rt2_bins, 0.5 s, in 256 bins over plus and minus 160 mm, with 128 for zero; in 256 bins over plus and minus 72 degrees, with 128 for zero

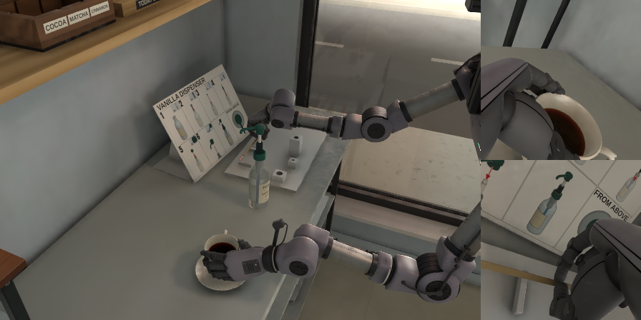R 725 -296 839, -1 -8 -100, 88 -47 3, 0, tips 15 37 109, 21 51 109, 5 45 65, -12 42 57, -28 39 52. L 659 320 871, 69 -57 -44, -65 -76 -2, 84, tips 14 3 125, 25 -98 126, 5 -94 126, -15 -91 121, -37 -90 109. Base. Camera 389 1059 1694, 24 -79 -57, -96 -29 0

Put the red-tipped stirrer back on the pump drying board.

0 127 127 121 129 129 128 254 128 128 128 128 128 128 128 128 128 128 128 128 128 128 128 128 128 128 128 128 128 71 128 128 128 128 128 128 128 128 128 128 128 128 128 128 128 128 128 128
